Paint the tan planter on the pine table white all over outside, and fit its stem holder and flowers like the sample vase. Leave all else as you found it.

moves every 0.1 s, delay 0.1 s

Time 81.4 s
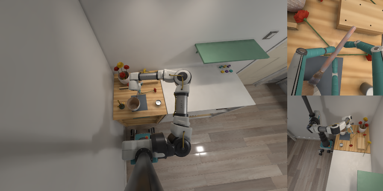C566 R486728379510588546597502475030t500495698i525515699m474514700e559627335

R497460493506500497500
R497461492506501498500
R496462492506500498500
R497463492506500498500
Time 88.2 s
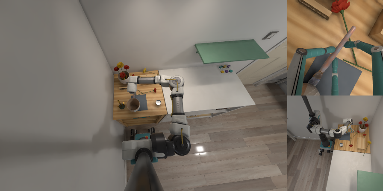C566 R468748375492593536599503515030t500495698i525515699m474514700e557650339

R471499493500481500500
R469499491500479500500
R474499491500482500500
R480498491500486500500
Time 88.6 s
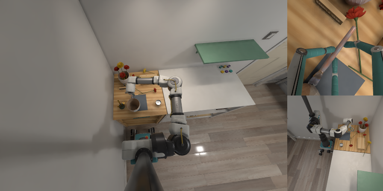C566 R459749373485593534594503533030t500495698i525515699m474514700e554652340

R488491494501491500500
R494482498503496501500
R497472501504499502500
R498467502505500502500
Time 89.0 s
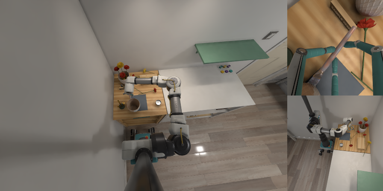C566 R454746371481593533589502545030t500495698i525515699m474514700e552652340

R498465502505500502500
R499464500506500502500
R499463499506500502500
R499461498506500502500e507477497
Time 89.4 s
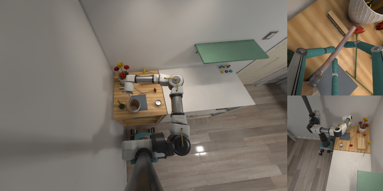C566 R453735373478590538589502546030t500495698i525515699m474514700e554645339

R500460497506500502500e509475495
R501460495506500502500
R502460493506500502500
R502461492506500502500
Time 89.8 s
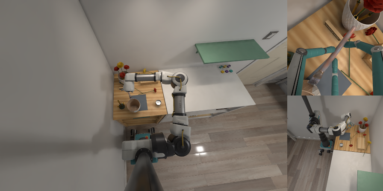C566 R454721372476586545589501546030t500495698i525515699m474514700e557636337

R502462492506500503500
R502463492506500502500
R500465495505500502500
R499469499505500502500
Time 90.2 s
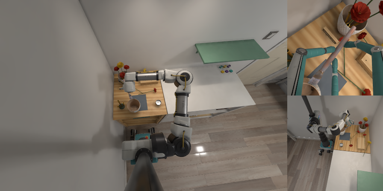C566 R454708370473582551589501546030t500495698i525515699m474514700e560629335

R498480501
hold
hold
hold
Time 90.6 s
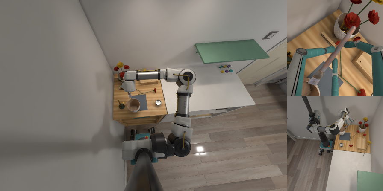C566 R454699371471579554589500546030t500495698i525515699m474514700e562625334

R516504498495511505500
R534508497489521511500e531511497
R549513497484531516500e544514494
R552515496482534517500
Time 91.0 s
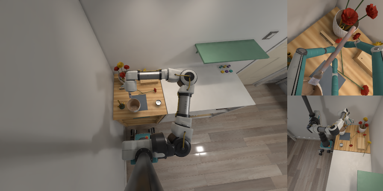C566 R459701371473580553593507536030t500495698i525515699m474514700e566627334

R550518494482536517500
R546519493482537516500
R543520492483538515500
R540520490483539514500
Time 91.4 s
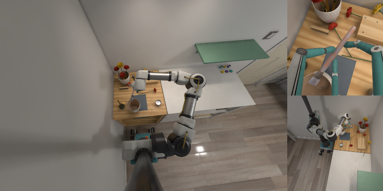C566 R476707369477586546595530492030t500495698i525515699m474514700e581633331

R537521488484540513500
R535522486485540512500e526516490
R533523484485540511500e524515490
R531523483485541511500e524514490
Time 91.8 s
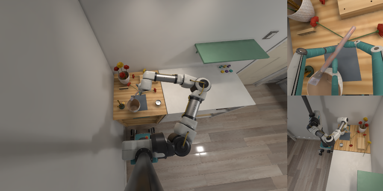C566 R490715365482590539574538445030t500495698i525515699m474514700e591639328

R528523482486542510500
R526524481487542509500
R522522481487542508500
R520523480487542507500
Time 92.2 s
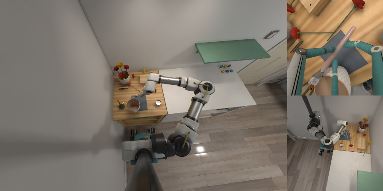C566 R501722358487594530533533411030t500495698i525515699m474514700e597643324

R517523480488542506500
R515524480489543505500
R512523480490543504500e503514498
R510524481490544503500e502514499
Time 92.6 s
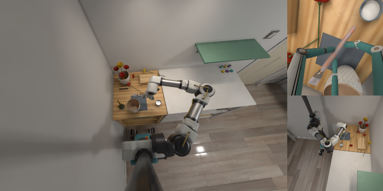C566 R508731351493597522483520404030t500495698i525515699m474514700e600649323

R508524482491544503500e499512500
R507526483491544502500e501516500
R505526485492544501500
R505527486492544500500
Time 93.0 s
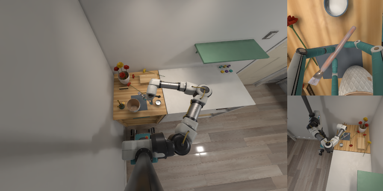C565 R512741345498599513436509424030t500495698i525515699m474514700e600655324

R503530488493543499500
R503532490494541498500
R501532493496531498500
R500528496498520498500
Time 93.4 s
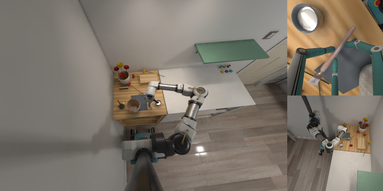C565 R514752340503600504406504465030t500495698i525515699m474514700e598662325

R499522498499510499500e497510501
R499516498
R499509499
hold
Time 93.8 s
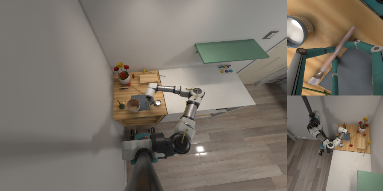C566 R514761339505600500402505483030t500495698i525515699m474514700e596666326

hold
hold
Rt500503499i500499500m501500499
Rt500501500i500499500m501500500
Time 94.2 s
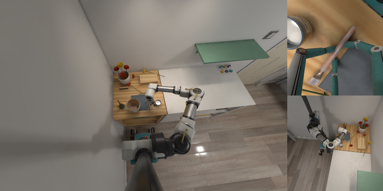C565 R514762339505600501402505483030t500495698i525515699m474514700e596667326

Rt500500499i501500500m499500500
Rt500499500i501500500
Rt500499500i502500500m497500500
Rt500498500i503501500m497500500
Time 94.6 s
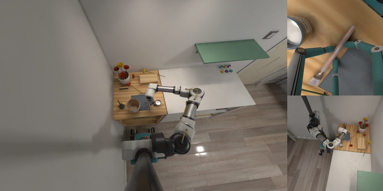C566 R514762339505600501402505483033t500492698i526516700m474516700e596667326

Rt500493500i505502500m494502500
Rt500481500i509505500m491505500
Rt500475501i513507500m489507500
Rt500476501i514508500m487508500
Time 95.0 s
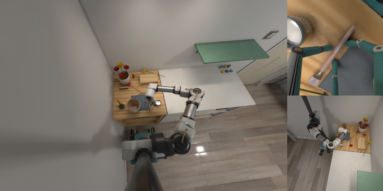C566 R514762339505600501402505483048t500482699i532519700m468518700e596667326

Ri509505500m492505500
Ri502501500m493505500
Ri498499500m494506500
Ri497498500m493506500
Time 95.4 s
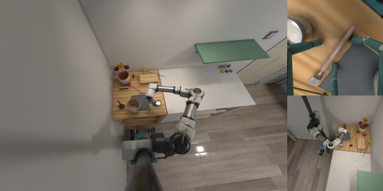C565 R515762339505600501402505483079t500458700i544526700m460521700e596667326

Ri496498500m493507500
R498497499i496498500m493508500
R498495499i496498500m493508500
R498487499i497498500m493508500
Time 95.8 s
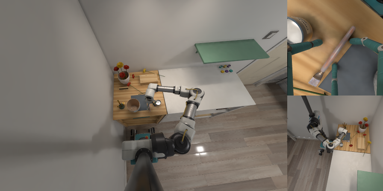C565 R515762339505600501402505483077t500458700i540523700m458522699e595667326

R498478499500499500500m499501500
R496461499500497500500m505496500
R492446498500494501500m507494500
R488434497500491501500m506495500e499467502
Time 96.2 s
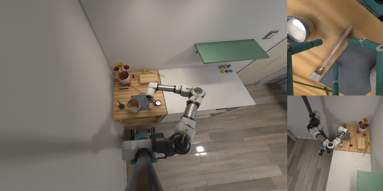C566 R514755339505600501402505482079t500458700i537522700m454528700e596664326

R484429495499488501500m505497500
R477430494499487501500m504498500
R468435492499486501500m503498500
R455448490499485501500
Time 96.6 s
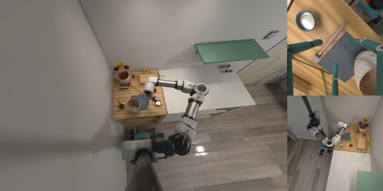C565 R509732338503600501405503469073t500458700i537522700m461523700e594652327

R443463487499485501500
R433480485499486501500
R430492484500487501500
R437500485500489501500
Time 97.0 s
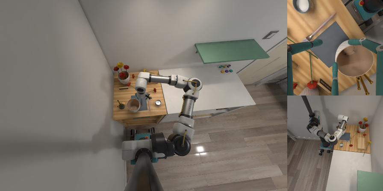C566 R491718334502600500412501453072t500458700i537522700m463521700e578646334

R449506487500492501500
R468514492500495501500
R484519495
R495516498
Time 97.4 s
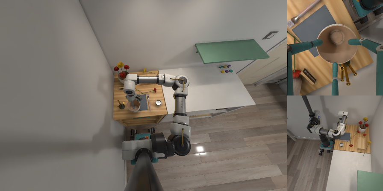C566 R474719330501600500417501444072t500458700i537522700m463521700e561647339

hold
hold
hold
hold
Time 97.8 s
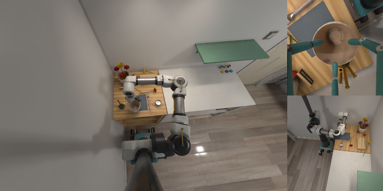C566 R473723330501600500418501443072t500458700i537522700m463521700e560649339

R499507499t500494500i504502500m496503500e503502500
R499514499t500488500i509505500m491505500e502505500
R499518498t500489500i510505500m490506500
R499517498
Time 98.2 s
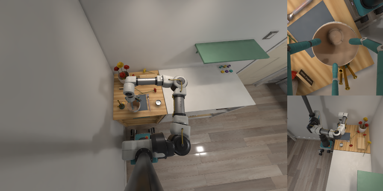C566 R472725330500600500418500443083t500451700i541524700m458524700e560650339

R499515499
R499512499
R499508499i501501500
Rt500498500
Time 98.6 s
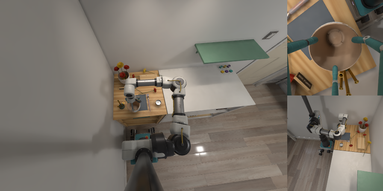C566 R472731330500600500418500443093t500447700i545526700m454526699e560652339

R499499499i504503500
R500495499t500497499m496502500
R499493499t500496499i505504500
R499492499i505503500m495503500
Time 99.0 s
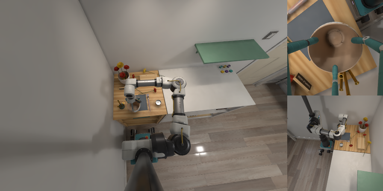C566 R472732330500600500418500443092t500447700i545526700m455526700e560653339

R499494499t500496500i506503500
Rt500495500i506504500
Rm495503500
R499498499i507504500m495504500
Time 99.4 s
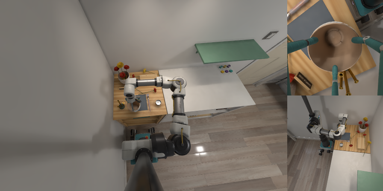C566 R472730330501600500418500443093t500447699i545526700m454526700e560652339

Rt500494501m494504500
Ri508505500
hold
R500499499500495500500t500494500i508506499m493505500
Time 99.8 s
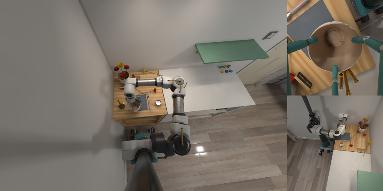C566 R472730330501600500418500443093t500447700i545526700m454526700e560652339

R501499500500486500500t500493500i509506500
R504499502500473500500i509506499
R506499504500460500500t500492499i510506499m492506499
R507499505500451500500
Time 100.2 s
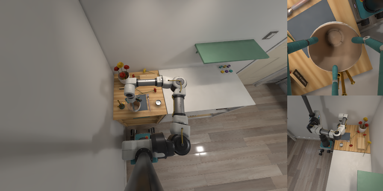C566 R473730330500600500426500432093t500447700i545526700m454526700e561652339

R507499505500446500500i511507499
R507499504500443500500i511507500m491506500
R508499505501443500500t500491500m490507500
R509499505501443500500i512508500
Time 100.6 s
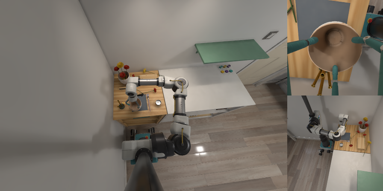C566 R476730332500600500479500402093t500447699i546526699m455526699e564653339

R509499505500443500500m489507500
R508499505500443500500t500490500e510499498
R508499505500443500500i513508500e510499498
R508499505501443500500m488508500e512499497
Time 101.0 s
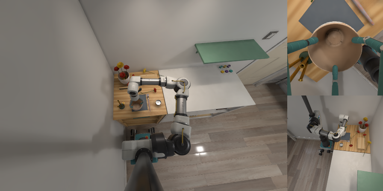C566 R479730334500600500545500411093t500447700i545526699m454526699e567653338

R508498505500442500500t500489499i514509499e511501497
R508498505500442500500e511501497
R508500505500443500500t500488499m487509499e511502497
R507500505500444500500i515510499
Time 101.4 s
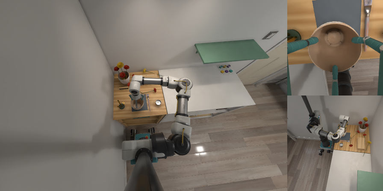C565 R482730337500600500591500459093t500447699i545526700m454526700e570653337

R507499505501446500500
R506499504501452500500t500487500i516510499
R505499503500462500500m486509499
R503501501500475500500i517510499m486510499
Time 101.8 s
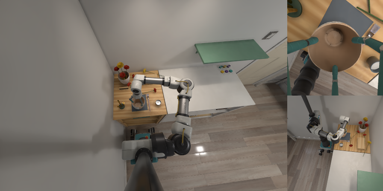C566 R485730339500600500597500522093t500447699i545526700m454526700e573654337

R501505500500487500500t500486499i517511498
R500507499i518511498m485511499
hold
hold
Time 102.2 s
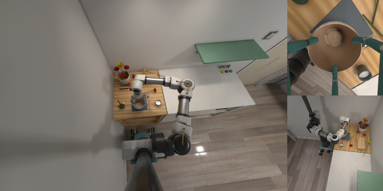C566 R485732339499600500590501544093t500447699i545526699m454526700e574655336

Rt500485499i519512498m484511498
hold
Ri520513498m483512498
Rt500502500i500501500m501501500
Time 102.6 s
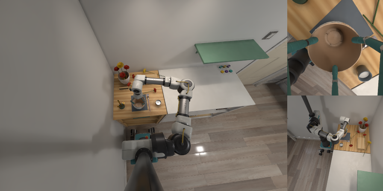C565 R485732340500600500590500544093t500446699i546526699m454526699e574655337

Rt500510500i491496500m509496500
Rt500512500i490494500m510494500
Rt500512500i490494500m510494500
Rt500512500i490494500m510494500
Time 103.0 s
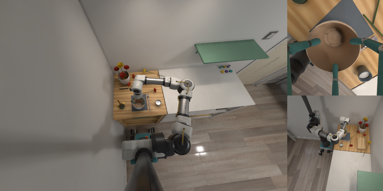C566 R486732339500600500590501544076t500455699i539522699m462523699e574655336

Rt500506499i492496499m508495499
Rt500520495i475485493m525485493
Rt500503500i498499500m501499500
Rt500505500i495497500m505497500
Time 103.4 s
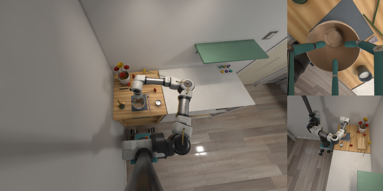C566 R486732339499600500590501543042t500471698i523513697m477513697e574655336

Rt500493503i510506504m490506504
hold
hold
hold
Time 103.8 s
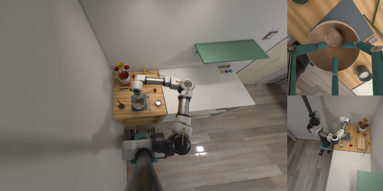C566 R486732339499600500590501543047t500470699i526515699m474515699e574655336

hold
hold
hold
R499498499
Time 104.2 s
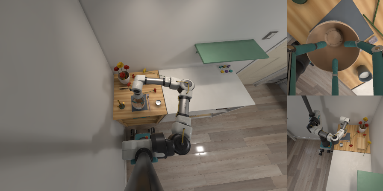C566 R486732339499600500590501543050t500469700i527516700m473516700e574655336

R499496499
R499489499500503500500
R499480499500509500500
R499472499500519499500
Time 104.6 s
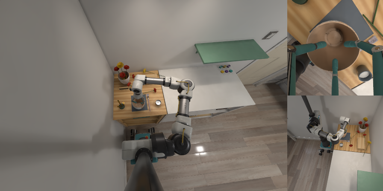C566 R485731339499600500590501543050t500469700i527516700m473516700e574655336

R499470499500531499500
R499471499500539500500
R499474499500544500500e503483498
R502477499500545500500
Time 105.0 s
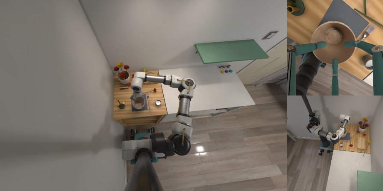C566 R485722340500600500599500513050t500469700i527516700m473516700e574650336

R505480499499546499500
R510484499499546499500
R514488500499546500500
R516491500500546500500
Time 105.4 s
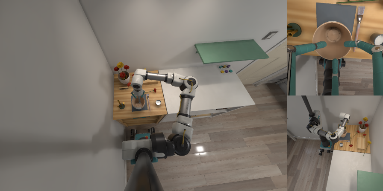C566 R487715340500600499592500460050t500469700i527516700m473516700e576645335

R517494499500545499500
R517496500500545499500
R517497500500546499500e519495492
R517498500500546499500e519494491
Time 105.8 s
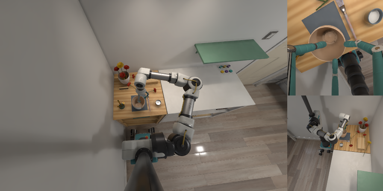C566 R493713340500600499558500418050t500469700i527516700m473516700e581643333

R517498500500546499500
R517499500499545499500
R517500500499545500500
R518502500500546500500
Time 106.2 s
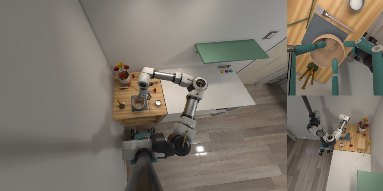C566 R499712340500600499507499400050t500469700i527516700m473516700e587641330

R517503500500546499500
R517505500500546499500
R516507500499545499500
R516510500500545499500e517500490
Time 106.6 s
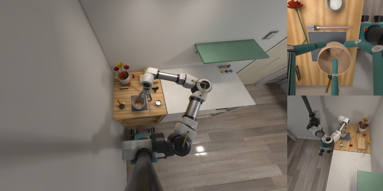C565 R506713341500600499454499411050t500469700i527516700m473516700e593641327

R514514499500546499500e513502492
R512517499500546499500e513504493
R509521500499546499500e510507495
R507528500499540499500
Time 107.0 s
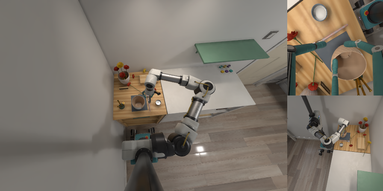C566 R511718341500600499414499448050t500469700i527516700m473516700e597642325

R504537500500531499500
R501548499500520499500
R500559499
R499559499
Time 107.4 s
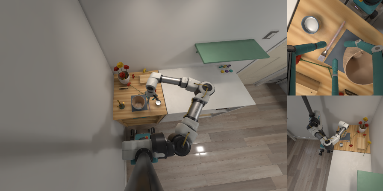C566 R513730341501600498401500486050t500469700i527516700m473516700e598646324

R499550499
R499532499
R499516498
hold
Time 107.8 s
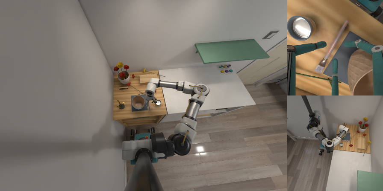C566 R513748341501600497401501489050t500469700i527516700m473516700e597655326

hold
hold
R499510499501500498500
R498520500501499496500e490505506
